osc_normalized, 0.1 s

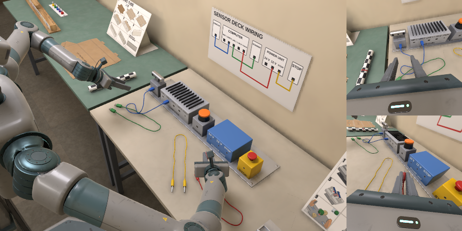R 692 -237 91, 50 72 -47, 82 -57 1, 11. L 611 317 165, 76 0 -65, 1 -100 0, 45. Base. Camera 83 -841 1100, 43 60 -68, 81 -59 -1

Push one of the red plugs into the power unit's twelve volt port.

[0.018, 0.038, 0.005, 0.006, -0.014, -0.104, 0.99, 0.000, 0.000, 0.000, 0.000, 0.000, 0.000, 0.30, 0.000, 0.000, 0.000]
